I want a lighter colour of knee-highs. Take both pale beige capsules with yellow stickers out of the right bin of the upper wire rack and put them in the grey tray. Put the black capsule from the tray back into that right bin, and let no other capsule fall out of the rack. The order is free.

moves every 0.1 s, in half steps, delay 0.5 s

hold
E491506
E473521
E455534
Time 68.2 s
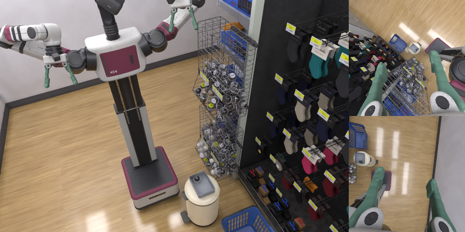C543 R366653471500590457403490479100e308611508 L499627523503590457404514523100e518616587

E452536
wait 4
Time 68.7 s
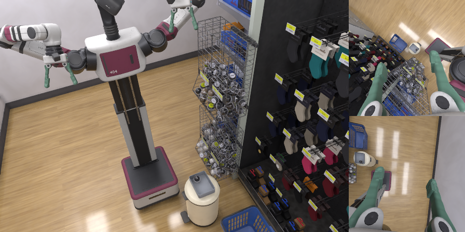C543 R366653471500590457403490479100e308611508 L499627523503590457404514523100e518616587

hold
hold
hold
hold
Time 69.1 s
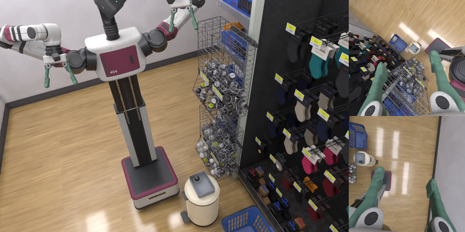C543 R366653471500590457403490479100e308611508 L499627523503590457404514523100e518616587

L500498498498500500500
L501496494492500501500
L500494488486502500500
L499490480482504501500
L496484472476504504500
L489478463470506504500
L479468457466508503500e540530429
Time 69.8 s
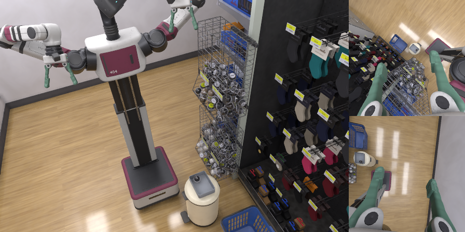C543 R366653471500590457403490479100e308611508 L499626522502589454404514523100e520617586

L467458452462510504500e532520416
L453448452460512506500e524508401
L439440454460514506500e513494395
L427432460460516506500
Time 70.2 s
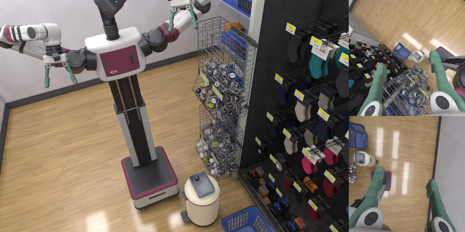C543 R366653471500590456403490479100e308611508 L498623516499579439404517523100e527623578

L417430470463516508500
L413432483465518507500
L412436493469520507500
L418446504475518506500
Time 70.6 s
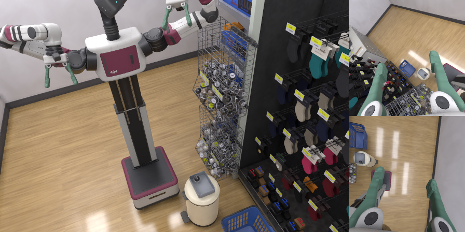C543 R366653471500590456403490479100e308611508 L489612506490558419406521526100e532625557

L428456509479516505500
L445468508482512505500
L463480508488508502500
L482490505
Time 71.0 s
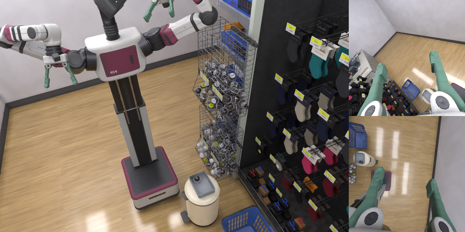C543 R366653470500590457403490479100e308611508 L470597502476535409409523533100e526616537

L496496503498502500500
hold
hold
hold
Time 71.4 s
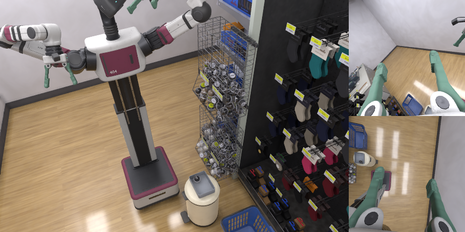C543 R366653471500590457403490479100e308611508 L457590504468522408411526538100e519609529

L495506482502504500460
L492514463502506500460
L491526441502510500460
L491538423502514500500
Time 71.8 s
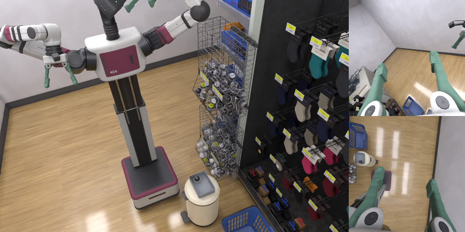C543 R366653471500590457403490479100e308611508 L457590504467522408411526538100e519608529

L493550414502516500462
L497560413500516502500
L500568419499514504500
L501574427499512506500
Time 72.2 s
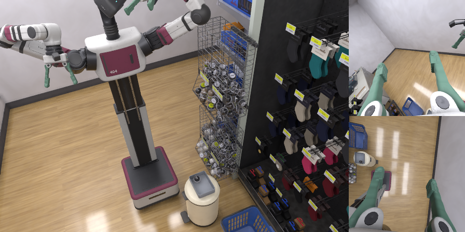C543 R366653471500590456403490479100e308611508 L455593497463523410413526542094e520614523

L503580435498510510500
L506584443496510513500
L511590450494506513500
L516594455494502515500
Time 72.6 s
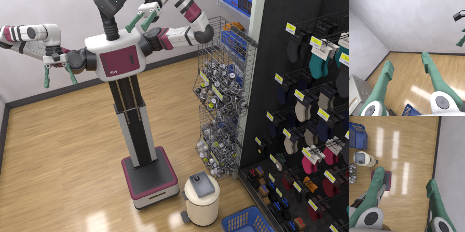C543 R366653470500590457403490479100e308611508 L454605478452523415418524553060e522634514

L521598465493500519500
L525598476493496521500
L532598485491490522500
L538596494491484522500
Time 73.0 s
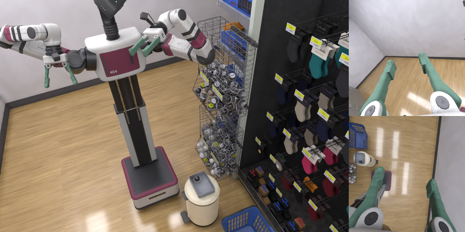C543 R366653471500590457403490479100e308611508 L455624465445516418420519557056e524661514

L545596503491476524500
L552592510491472524500
L559588518491468522500
L564584523491464522500
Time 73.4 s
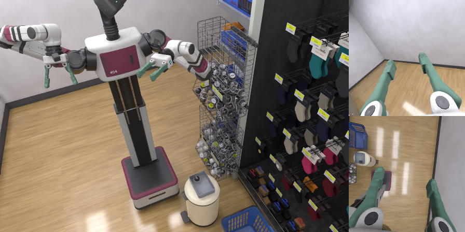C543 R366653470500590457403490479100e308611508 L461645458446502416416509554056e520690528

L569580530493460519500
L572576536494458517500
L575572540496456515500
L575570543496454515500
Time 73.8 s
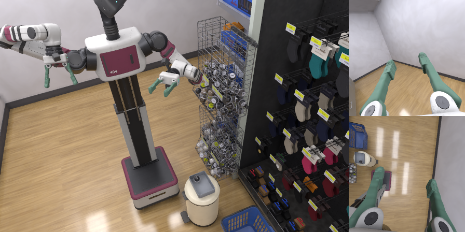C543 R366653471500590457403490479100e308611508 L472665460465487407407497536056e508711553

L574570548496454513500
L572568552496454511500
L571566556496454511500
L569564558496454511500
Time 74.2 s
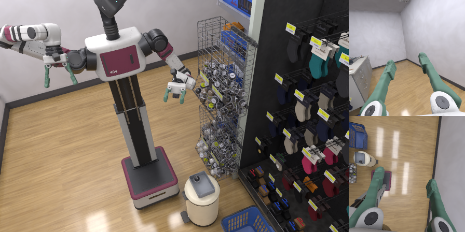C543 R366653471500590457403490479100e308611508 L488681468498480402401485506056e492719575

L566564563496452511500
L564564565496452511500
L561564568494450511500
L559566570490448514500
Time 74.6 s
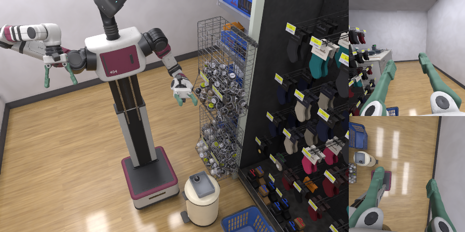C543 R366653471500590457403490479100e308611508 L504696479533478408407476473056e478719588

L553566571488446514500
L547566572488444514500
L540564569486444514500
L534564564484444515500
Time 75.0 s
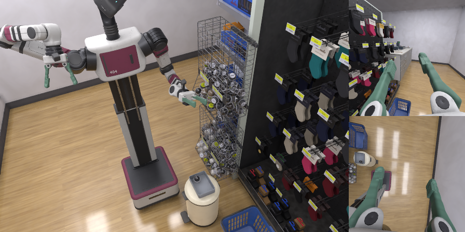C543 R366653471500590457403490479100e308611508 L518710494564478427424469443056e466719592

L527562559484444516500
L520560554484444516500
L514558551486444516500
L507556546488444518500
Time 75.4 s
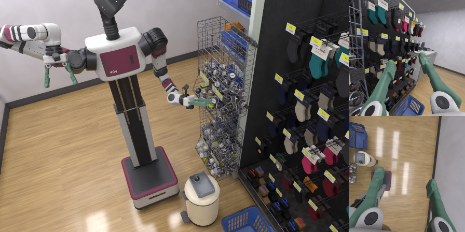C543 R366653471500590457403490479100e308611508 L529724510590481460456456422056e458721586

L502550542491444520500
L498546539493442519500
L493542535495444521500
L488534530497446521500
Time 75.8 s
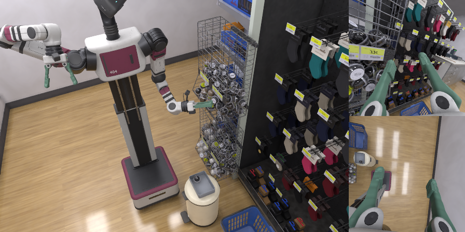C543 R366653471500590457403490479100e308611508 L533738523599489502496445416056e456724574

L485526524499450520500
L487518518499456518500
L490510512500470514500
L495506505499482510500
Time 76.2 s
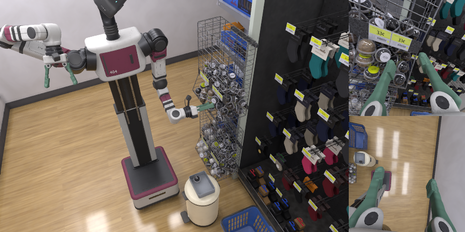C543 R366653471500590457403490479100e308611508 L532748533590503543537444426056e460726561

L498502502499490506500
L500500500
L500500500500498500500
hold
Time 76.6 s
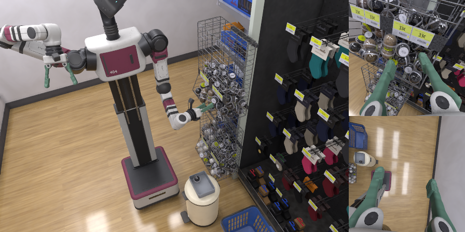C543 R366653471500590457403490479100e308611508 L529752538572513568565452441056e465726552

hold
L512502512500496500500
L524504525500492500500
L531506534500492500500
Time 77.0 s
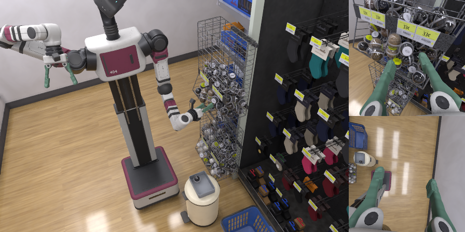C543 R366653471500590457403490479100e308611508 L528753539568516572569454445056e467726550

L534506537498492500500
L532506538
L529506534500498500500
L522506529
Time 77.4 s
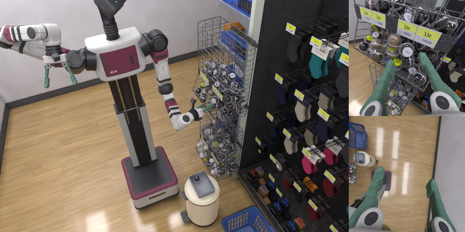C543 R366653471500590457403490479100e308611508 L531753541566515574571454447056e469726551

L517504522
L513504516
L510502513
hold
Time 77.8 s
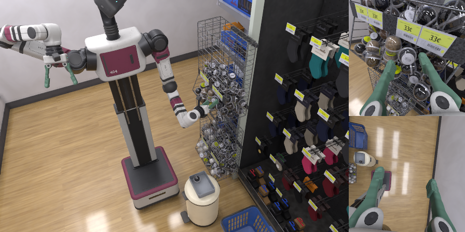C543 R366653471500590457403490479100e308611508 L538755549563516576573453450056e475725555

hold
L500500500500500500489
hold
hold
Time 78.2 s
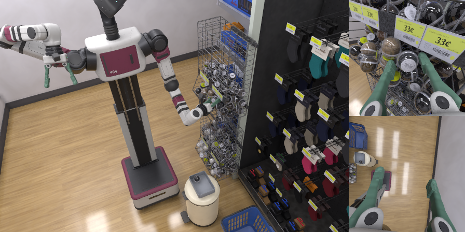C543 R366653471500590457403490479100e308611508 L541756553563515576573453450056e477725558

hold
L500502502
hold
hold
hold
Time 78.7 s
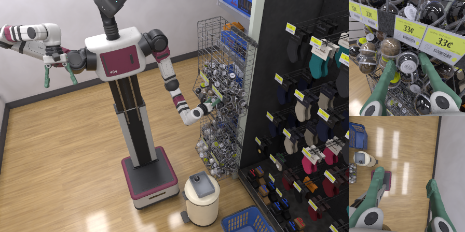C543 R366653471500590457403490479100e308611508 L541756553563515576573453450053e477725558

hold
hold
L489500492
L475498481498500502500
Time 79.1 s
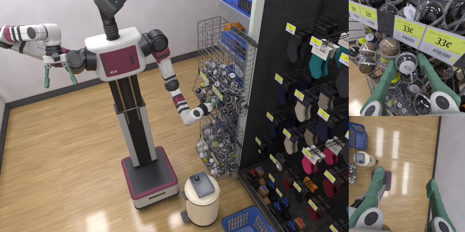C543 R366653471500590457403490479100e308611508 L542755553563515576572453449048e477725558

L472498474495502505500
L474502474491504507500
L478508473483508511500
L482514476478512515500
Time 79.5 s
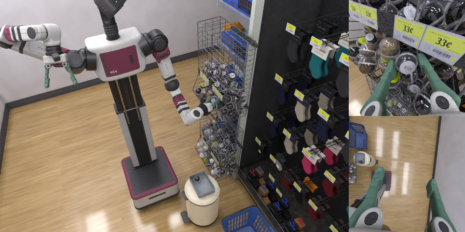C543 R366653471500590457403490479100e308611508 L541756553563515576572453450048e476725557

L487518482474512518500
L491520483472512518500
L494520485472514518500
L496520486473514520500
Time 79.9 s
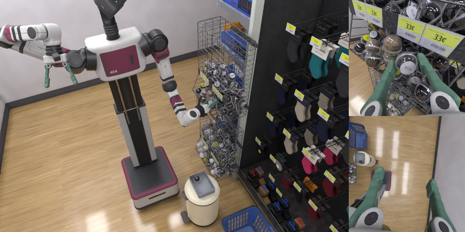C543 R366653471500590457403490479100e308611508 L536756548564522574574454450048e471726556

L496522486473514520500
L498524488474514518500
L505526491476512516500
L512526496480510515500
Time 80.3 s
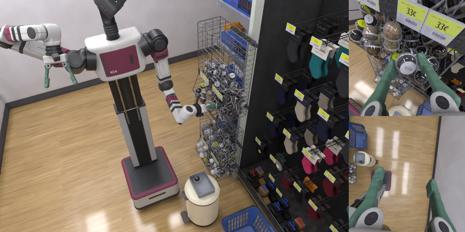C543 R366653471500590457403490479100e308611508 L533760543566545561575454453048e466726561

L519528507
L524526513496502503500
L520520511
L513512506
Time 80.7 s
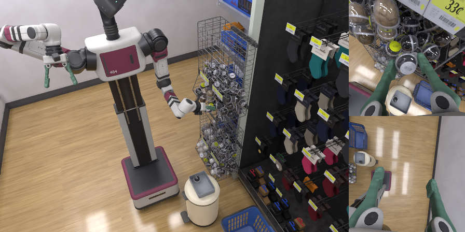C543 R366653471500590457403490479100e308611508 L532764541564563545577456453048e464726566

hold
L500500502500500500510
L500500502500500500508
hold
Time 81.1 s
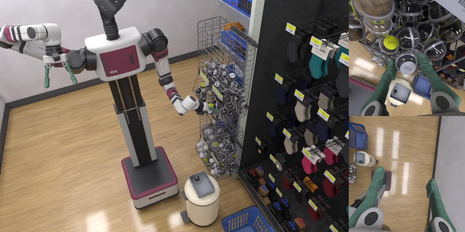C543 R366653471500590457403490479100e308611508 L537771542561571536577457454048e469725571

hold
hold
L500500500
hold
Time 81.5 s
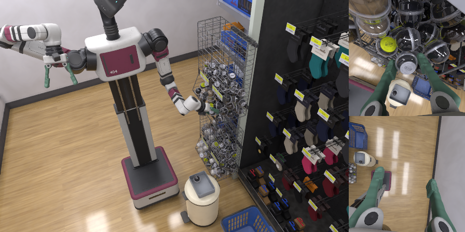C543 R366653471500590457403490479100e308611508 L538772542561571536577457454048e470725571

hold
L489488494
L480476489
L476470489506500501500
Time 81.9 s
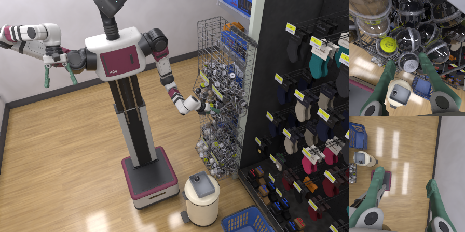C543 R366653471500590457403490479100e308611508 L538772542561571536577457454056e470725571

L477468493512502502503
L480470499519504505500
L485472508527506506500
L490474514533508507500
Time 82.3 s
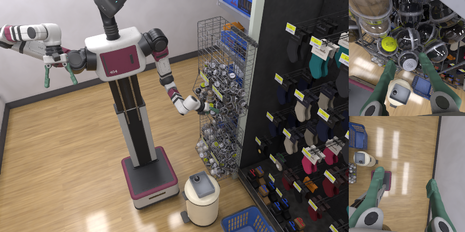C543 R366653471500590457403490479100e308611508 L536770541561571536577457454056e469725571

L493478519536508509500
L495480521538508509500
L497480521538508509500
L497482521536508509500
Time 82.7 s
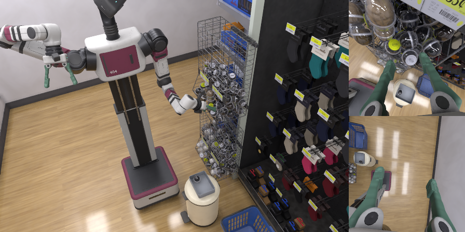C543 R366653471500590457403490479100e308611508 L531762541560567544577466446059e465726567

L497482521536508509500
L497482521536508509500
L497480521536508509500
L497480521536508509500
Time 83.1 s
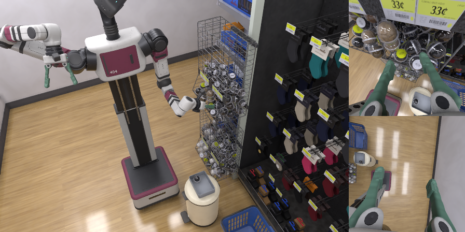C543 R366653471500590457403490479100e308611508 L530758545559557557575488434059e465726564

L497482521536508509500
L497484519533508507500
L498486516529508506500
L500488512521506505500
